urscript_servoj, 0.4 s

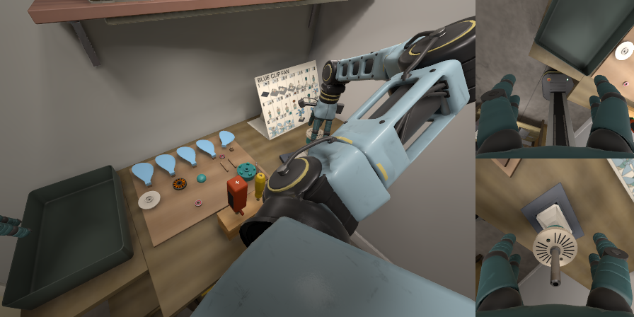R joints 44 133 -86 83 126 -65 18, 94 -708 975, -1 -1 -100, 26 -96 0, 112, tips 19 -66 131, 19 65 131, -19 65 132, -19 -66 131. L joints 106 18 -92 76 -76 96 -31, 509 47 1079, 0 0 -100, 0 -100 0, 112, tips 19 66 131, 19 -66 131, -19 -66 131, -19 66 131. Torso joints 698. Base. Head -62 45. Camera 90 -74 1401, 33 -62 -71, -88 -47 0
servoj([0.7673, 2.3183, -1.4973, 1.4551, 2.1974, -1.1391, 0.3219]) # right
rq_move(0) # right
set_thumb([0.019, -0.066, 0.131]) # right
set_index([0.019, 0.065, 0.131]) # right
set_middle([-0.019, 0.065, 0.132]) # right
set_ring([-0.019, -0.066, 0.131]) # right
servoj([1.8544, 0.3097, -1.6125, 1.3307, -1.3186, 1.6781, -0.5418]) # left
rq_move(0) # left
set_thumb([0.019, 0.066, 0.131]) # left
set_index([0.019, -0.066, 0.131]) # left
set_middle([-0.019, -0.066, 0.131]) # left
set_ring([-0.019, 0.066, 0.131]) # left
set_torso([0.698])
set_base([0.000, 0.000, 0.0000])
set_head([-1.0814, 0.7842])

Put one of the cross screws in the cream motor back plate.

servoj([0.7426, 2.3795, -1.3929, 1.4346, 2.2154, -1.2575, 0.3105]) # right
rq_move(70) # right
set_thumb([0.019, -0.046, 0.131]) # right
set_index([0.019, 0.047, 0.131]) # right
set_middle([-0.019, 0.047, 0.131]) # right
set_ring([-0.019, -0.048, 0.131]) # right
servoj([1.8542, 0.3105, -1.6125, 1.3315, -1.3186, 1.6779, -0.5419]) # left
